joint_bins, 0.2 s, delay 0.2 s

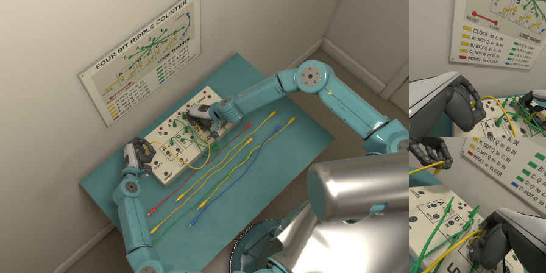R joints 95 10 -130 73 52 -28 93, 594 -29 65, -1 18 -98, 98 17 2, 0, tips 17 35 105, 19 56 106, 6 43 70. L joints 61 39 -70 66 119 -25 7, 626 150 127, 0 -82 -58, -100 0 0, 0, tips 18 -38 105, 19 -53 107, 7 -44 63. Torso joints 339. Base. Camera 151 345 1387, 27 -26 -93, -69 -73 0

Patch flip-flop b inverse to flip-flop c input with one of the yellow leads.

126 134 140 133 128 120 119 6 128 125 129 127 134 129 128 128 130 128 129 127 130 127 129 130 0 128 128 128 128 128 128 128 128 128 128 128 128 128
